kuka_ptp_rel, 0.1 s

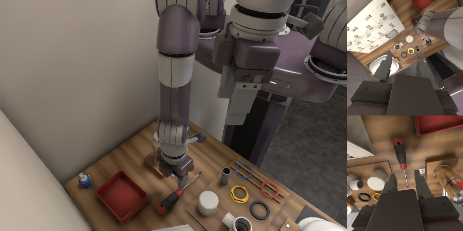R joints -22 52 30 85 -1 14 30, 415 -45 110, 0 0 -100, -13 -99 0, 44. L joints -19 6 8 110 0 49 -33, 401 71 463, 12 -4 -99, -78 -62 -7, 60. Torso joints 880. Base. Camera 681 169 725, -55 -44 -71, -60 80 -3

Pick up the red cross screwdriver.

R: PTP_REL {A1 -0.26, A2 0.83, A3 -0.18, A4 -0.80, A5 -0.01, A6 0.12, A7 0.27}
L: PTP_REL {A1 -0.06, A2 -0.07, A3 0.01, A4 0.07, A5 -0.03, A6 -0.02, A7 0.08}
